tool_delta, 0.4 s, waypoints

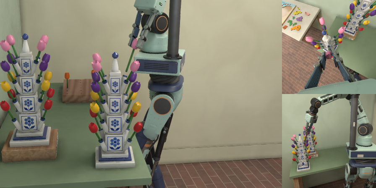R -11 217 1357, -30 88 -36, -77 -1 63, 24. Base. Camera 643, 1 29 96, 100 -3 0

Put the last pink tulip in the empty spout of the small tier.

R500499504501501500476 B500499500
